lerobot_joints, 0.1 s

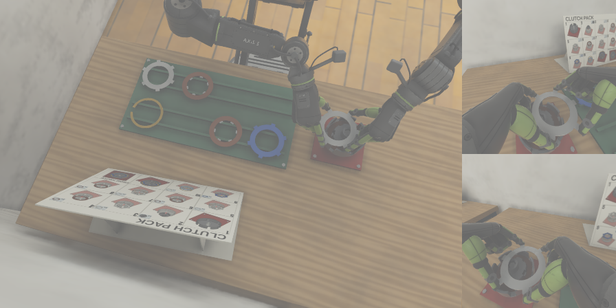R joints 88 -2 -93 85 46 -57 112, 497 231 100, -1 58 -82, 100 3 1, 66, tips 14 -9 124, 14 101 125, 6 44 66, -10 42 59, -21 41 54. L joints 71 80 -73 106 97 -41 33, 495 300 98, 2 -57 -82, -100 -2 -1, 68, tips 13 9 124, 13 -102 125, 6 -45 66, -10 -41 60, -22 -40 54. Torso joints 378. Base. Camera 873 87 881, -29 -11 -95, -25 97 -3
{"right_j1.pos": 88.4, "right_j2.pos": -1.5, "right_j3.pos": -93.2, "right_j4.pos": 85.2, "right_j5.pos": 45.9, "right_j6.pos": -56.7, "right_j7.pos": 111.9, "right_grip.pos": 69, "right_thumb_x.pos": 13.7, "right_thumb_y.pos": -8.9, "right_thumb_z.pos": 123.7, "right_index_x.pos": 13.8, "right_index_y.pos": 101.5, "right_index_z.pos": 124.8, "right_middle_x.pos": 6.0, "right_middle_y.pos": 43.6, "right_middle_z.pos": 66.1, "right_ring_x.pos": -10.3, "right_ring_y.pos": 41.8, "right_ring_z.pos": 58.7, "right_little_x.pos": -21.4, "right_little_y.pos": 40.9, "right_little_z.pos": 53.6, "left_j1.pos": 70.9, "left_j2.pos": 79.7, "left_j3.pos": -73.3, "left_j4.pos": 106.1, "left_j5.pos": 97.2, "left_j6.pos": -40.7, "left_j7.pos": 33.5, "left_grip.pos": 70, "left_thumb_x.pos": 13.3, "left_thumb_y.pos": 9.3, "left_thumb_z.pos": 123.7, "left_index_x.pos": 13.2, "left_index_y.pos": -102.0, "left_index_z.pos": 124.6, "left_middle_x.pos": 6.3, "left_middle_y.pos": -44.5, "left_middle_z.pos": 66.4, "left_ring_x.pos": -9.8, "left_ring_y.pos": -41.4, "left_ring_z.pos": 59.5, "left_little_x.pos": -21.6, "left_little_y.pos": -40.2, "left_little_z.pos": 54.0, "t1.pos": 378.4, "forward.pos": 0.0, "left.pos": 0.0, "turn_left.pos": 0.0}

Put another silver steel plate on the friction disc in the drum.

{"right_j1.pos": 85.7, "right_j2.pos": -8.1, "right_j3.pos": -91.6, "right_j4.pos": 79.2, "right_j5.pos": 42.9, "right_j6.pos": -58.8, "right_j7.pos": 112.7, "right_grip.pos": 54, "right_thumb_x.pos": 17.6, "right_thumb_y.pos": -0.9, "right_thumb_z.pos": 125.7, "right_index_x.pos": 15.2, "right_index_y.pos": 97.5, "right_index_z.pos": 126.2, "right_middle_x.pos": 6.0, "right_middle_y.pos": 43.6, "right_middle_z.pos": 66.0, "right_ring_x.pos": -10.5, "right_ring_y.pos": 42.1, "right_ring_z.pos": 58.4, "right_little_x.pos": -21.0, "right_little_y.pos": 40.0, "right_little_z.pos": 54.2, "left_j1.pos": 69.2, "left_j2.pos": 81.4, "left_j3.pos": -72.8, "left_j4.pos": 101.6, "left_j5.pos": 106.4, "left_j6.pos": -40.9, "left_j7.pos": 21.2, "left_grip.pos": 55, "left_thumb_x.pos": 17.0, "left_thumb_y.pos": 1.2, "left_thumb_z.pos": 126.0, "left_index_x.pos": 14.6, "left_index_y.pos": -97.2, "left_index_z.pos": 126.1, "left_middle_x.pos": 6.3, "left_middle_y.pos": -44.1, "left_middle_z.pos": 66.7, "left_ring_x.pos": -10.0, "left_ring_y.pos": -41.0, "left_ring_z.pos": 60.0, "left_little_x.pos": -21.2, "left_little_y.pos": -40.2, "left_little_z.pos": 54.0, "t1.pos": 379.7, "forward.pos": 0.0, "left.pos": 0.0, "turn_left.pos": 0.0}
